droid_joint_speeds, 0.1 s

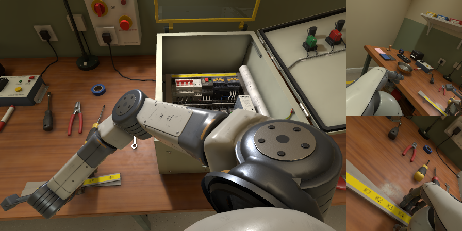R joints 66 3 -111 76 -142 85 -53, 448 -7 755, 0 0 -100, 81 -59 0, 36, tips 15 21 124, 21 73 125, 4 72 125, -12 73 122, -28 75 110. L joints -42 21 53 108 117 -65 -13, 275 336 936, 39 -82 -42, -92 -36 -14, 96, tips 15 12 123, 21 -106 124, 4 -106 125, -13 -107 122, -28 -104 102. Torso joints 587. Camera 91 -55 1372, 42 -45 -79, -74 -68 0

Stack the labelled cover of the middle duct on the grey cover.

[0.04, 0.02, 0.02, 0.07, 0.02, 0.04, 0.00, 0.62, 0.000, 0.000, 0.000, 0.000, 0.000, 0.000, 0.000, 0.000, 0.000, 0.000, 0.000, 0.000, 0.000, 0.000, 0.000, 0.00, 0.00, 0.00, 0.00, 0.00, 0.00, 0.00, 0.00, 0.000, 0.000, 0.000, 0.000, 0.000, 0.000, 0.000, 0.000, 0.000, 0.000, 0.000, 0.000, 0.000, 0.000, 0.000, 0.000]
